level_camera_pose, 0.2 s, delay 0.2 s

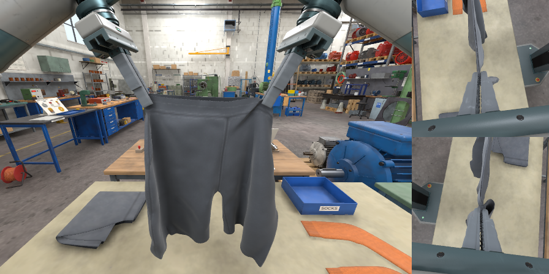R 147 45 391, -43 91 1, 1 0 100, 3. L -141 46 393, 42 91 -1, -1 0 -100, 4. Base. Head 0 19. Camera 606, 0 33 94, 100 0 0
R537511348457591501501500600003 L465511348542591499499500400004 B500500500 E500500

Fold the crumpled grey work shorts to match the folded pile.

R537511348458591501501500600000 L464511348542591500499500400007
